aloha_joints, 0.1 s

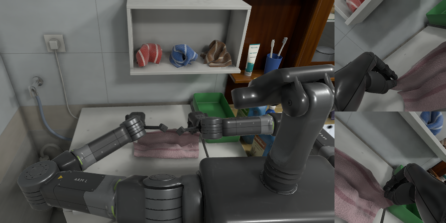R joints 83 10 -91 104 22 -88 86, 507 77 115, 36 0 -93, 92 15 36, 0, tips 14 39 125, 23 51 126, 4 50 126, -13 47 122, -28 49 109. L joints 55 69 -60 123 28 -58 63, 512 292 113, 36 0 -93, -93 1 -36, 0, tips 15 -38 125, 24 -49 125, 4 -50 125, -12 -47 122, -27 -49 109. Torso joints 292. Base. Camera -301 249 786, 81 -7 -58, -6 -100 3
[0.967, 1.211, -1.045, 2.142, 0.481, -1.012, 1.105, 0.00, 0.015, -0.038, 0.125, 0.024, -0.049, 0.125, 0.004, -0.050, 0.125, -0.012, -0.047, 0.122, -0.027, -0.049, 0.109, 1.442, 0.171, -1.587, 1.813, 0.386, -1.538, 1.499, 0.00, 0.014, 0.039, 0.125, 0.023, 0.051, 0.126, 0.004, 0.050, 0.126, -0.013, 0.047, 0.122, -0.028, 0.049, 0.109, 0.292, 0.000, 0.000, 0.000]

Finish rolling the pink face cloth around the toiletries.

[0.883, 1.271, -1.046, 2.217, 0.339, -0.974, 1.215, 0.00, 0.017, -0.064, 0.114, 0.020, -0.036, 0.120, 0.005, -0.043, 0.122, -0.012, -0.047, 0.122, -0.027, -0.049, 0.109, 1.427, 0.171, -1.642, 1.888, 0.305, -1.596, 1.569, 0.00, 0.018, 0.063, 0.114, 0.020, 0.038, 0.121, 0.005, 0.043, 0.123, -0.013, 0.047, 0.122, -0.028, 0.048, 0.109, 0.293, 0.000, 0.000, 0.000]
